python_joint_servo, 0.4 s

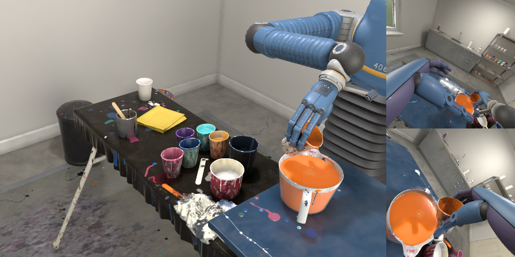R joints 102 6 -79 78 -137 80 -125, 893 190 282, 29 -10 -95, 94 24 26, 71, tips 15 -3 143, 23 83 143, 6 82 143, -10 78 137. L joints 63 54 -1 119 61 -87 97, 686 412 514, 57 -72 -40, -77 -63 5, 116, tips 15 27 139, 23 -111 142, 6 -111 142, -11 -111 137. Torso joints 235. Camera 1629 625 809, -55 -65 -53, -78 63 3
right.servo_j([1.778, 0.108, -1.372, 1.366, -2.400, 1.400, -2.182])
right.gripper.move(0.071)
right.move_thumb(0.015, -0.003, 0.143)
right.move_index(0.023, 0.083, 0.143)
right.move_middle(0.006, 0.082, 0.143)
right.move_ring(-0.010, 0.078, 0.137)
left.servo_j([1.091, 0.940, -0.020, 2.076, 1.063, -1.521, 1.692])
left.gripper.move(0.116)
left.move_thumb(0.015, 0.027, 0.139)
left.move_index(0.023, -0.111, 0.142)
left.move_middle(0.006, -0.111, 0.142)
left.move_ring(-0.011, -0.111, 0.137)
torso.move(0.235)

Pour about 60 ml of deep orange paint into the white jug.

right.servo_j([1.697, 0.169, -1.254, 1.414, -2.354, 1.274, -2.049])
right.gripper.move(0.056)
right.move_thumb(0.015, 0.001, 0.144)
right.move_index(0.022, 0.077, 0.142)
right.move_middle(0.006, 0.080, 0.142)
right.move_ring(-0.010, 0.079, 0.137)
